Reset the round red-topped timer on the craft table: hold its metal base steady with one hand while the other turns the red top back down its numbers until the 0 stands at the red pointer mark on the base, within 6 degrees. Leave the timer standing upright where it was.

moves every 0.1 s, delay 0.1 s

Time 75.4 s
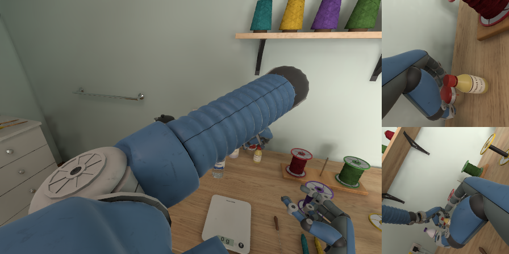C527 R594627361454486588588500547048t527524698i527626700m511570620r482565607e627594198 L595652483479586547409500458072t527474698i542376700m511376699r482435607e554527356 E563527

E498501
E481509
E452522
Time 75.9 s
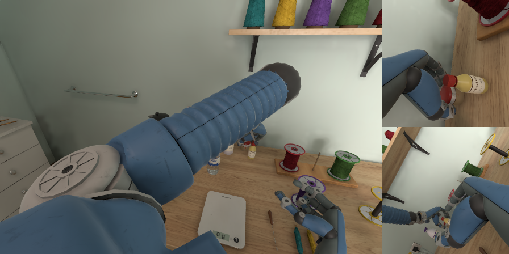C530 R581626370446486583584500555048t527524698i527626700m511570620r482565607e629593210 L571651491474586545414500450072t527474698i542376700m511376699r482435607e542527361 E558529

E391550
E408542
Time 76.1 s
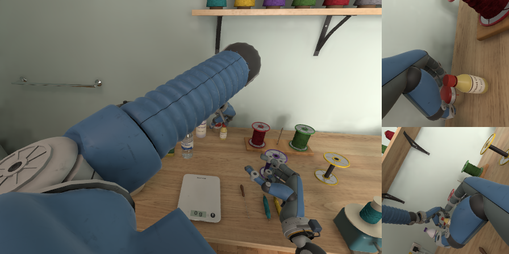C535 R548623385429486569570500571048t527524698i527626700m511570620r482565607e629590240 L512649501465586538426500432072t527474698i542376700m511376699r482435607e512524368 E545535

E441527
hold
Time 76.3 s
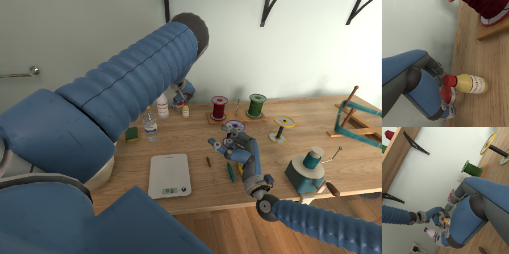C541 R516621392417486554554500584048t527524698i527626700m511570620r482565607e625589266 L458647500458586530441500419072t527474698i542376700m511376699r482435607e484522369 E534540

hold
hold
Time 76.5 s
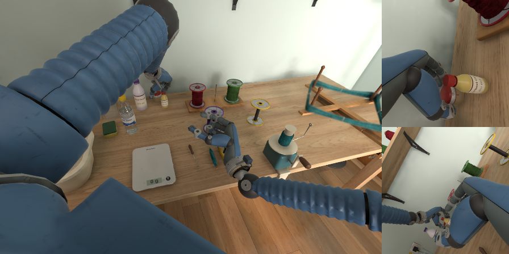C542 R507621394414486549549500587048t527524698i527626700m511570620r482565607e622588274 L442646497457586528446500416072t527474698i542376700m511376699r482435607e476522369 E530542

hold
hold
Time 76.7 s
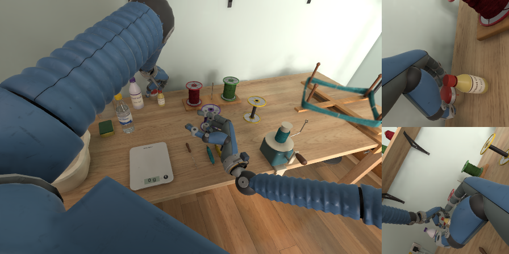C542 R506621394414486548549500587048t527524698i527626700m511570620r482565607e622588275 L441646497456586528447500415072t527474698i542376700m511376699r482435607e475522368 E530542

hold
Lt500494500i500506500m500504501
hold
Li500506500m500505501
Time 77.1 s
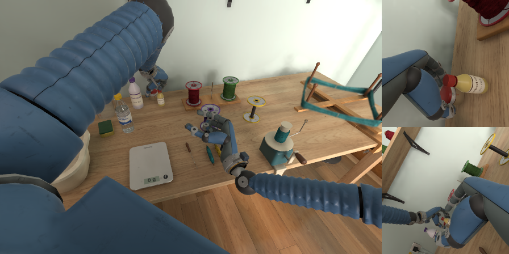C542 R506621394414486548549500587048t527524698i527626700m511570620r482565607e622588275 L441646497456586528447500415065t527471698i542381700m511379700r482435607e475522368 E530542

Lt500500499i500506500m500506500
Li500506500m500506500
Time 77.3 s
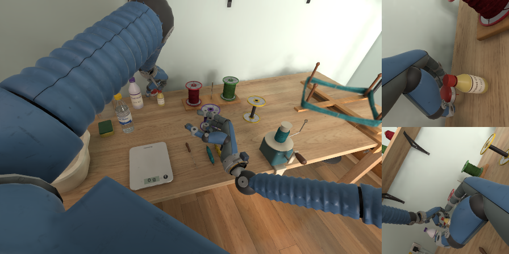C542 R506621394414486548549500587048t527524698i527626700m511570620r482565607e622588275 L441646497456586528447500415061t527470698i542384700m511382700r482435607e475522368 E530542

Lt500501500i500506500m500506500
Li500501500m501506500
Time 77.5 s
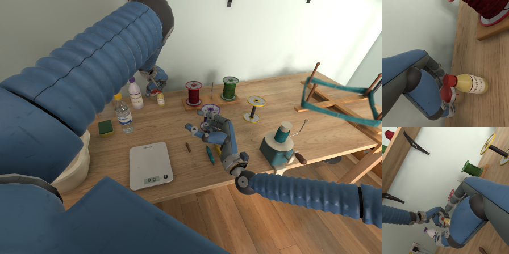C542 R506621394414486548549500587048t527524698i527626700m511570620r482565607e622588275 L441646497456586528447500416059t527471698i542387700m511386700r482435607e475522368 E530542

L500499496m501506499
Lm500506500
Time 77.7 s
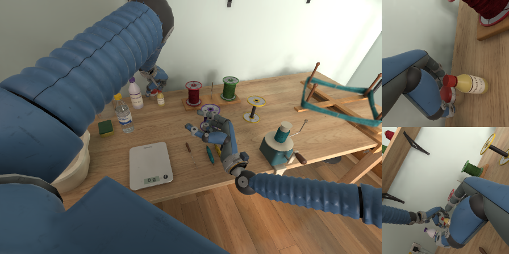C542 R506621394414486548549500587048t527524698i527626700m511570620r482565607e622588275 L441646497456586528447500415057t527471698i542387700m511389700r482435607e475522368 E530542

Lt500496499i500503499m500502499
Lt500491499i500505499m500503499r500500497
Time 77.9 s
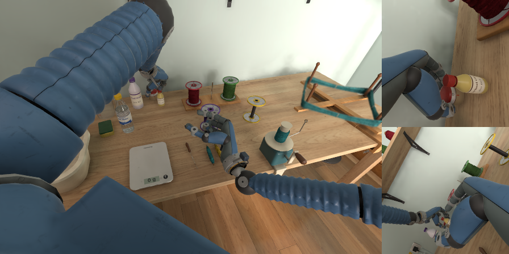C542 R506621394414486548549500587048t527524698i527626700m511570620r482565607e622588275 L441646497456586528447500416057t527471698i542387700m511390700r482435607e475522368 E530542

Lt500486498i500507499m500504498r500500495
L501497497m500505498
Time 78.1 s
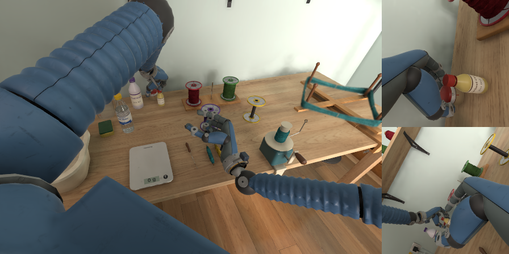C542 R506621394414486548549500587048t527524698i527626700m511570620r482565607e622588275 L441646497456586528447500415054t526470698i542389700m511390700r482435604e475522368 E530542

L501490497t501486498i499507499m499506498r500500495
L501481496r500500495
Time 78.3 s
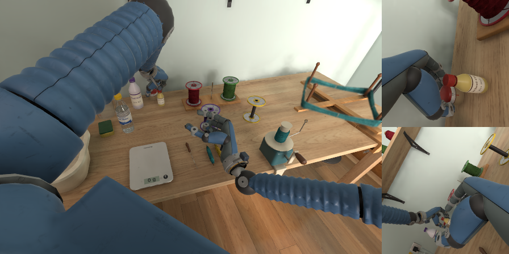C542 R506621394414486548549500587048t527524698i527626700m511570620r482565607e622588275 L441646497457586528447500416054t526469698i542389700m511390700r482435601e475522368 E530542

L501468495
L502456493r500499496
